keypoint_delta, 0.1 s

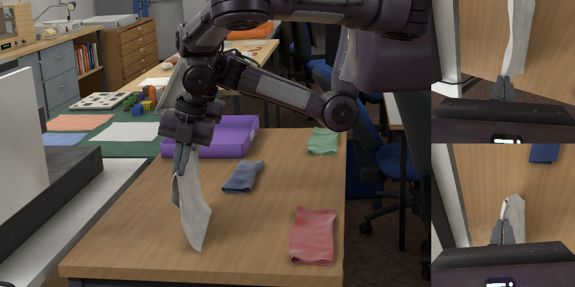R -87 441 1461, -26 96 6, 96 27 -12, 2. L -109 439 1282, -26 96 6, 96 27 -12, 2. Base. Camera 618, -2 29 96, 100 7 0

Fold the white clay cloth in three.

R527481495488495504496499501 L522480497496500500489496502 B500500500
